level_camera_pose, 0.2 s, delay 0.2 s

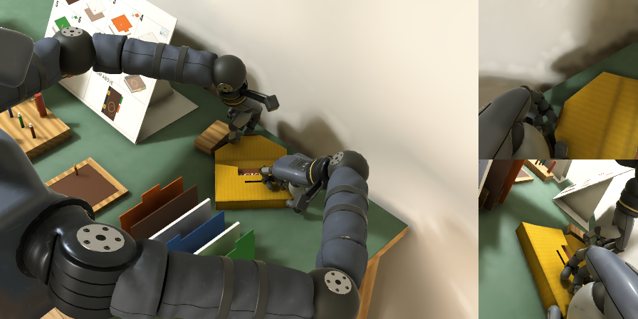R 70 1017 940, -16 97 16, -70 -22 67, 24, tips 16 20 107, 16 74 108, 6 43 74, -10 40 66, -21 39 59. L -10 1017 1118, -23 96 -17, -53 -27 -81, 14, tips 17 -26 106, 17 -67 107, 6 -43 74, -10 -40 66, -22 -39 60. Camera 1033, -1 69 72, 100 1 0
R518754485484597516430478567024t500500500i500500500m500500500r500500500l500500500 L498754529477596483447473419014t500500500i500500500m500500500r500500500l500500500

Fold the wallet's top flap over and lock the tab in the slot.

R518755485484598515430478568024i499502501 L498750523485596477447473420014t501500501i499500500r500500501l500500501
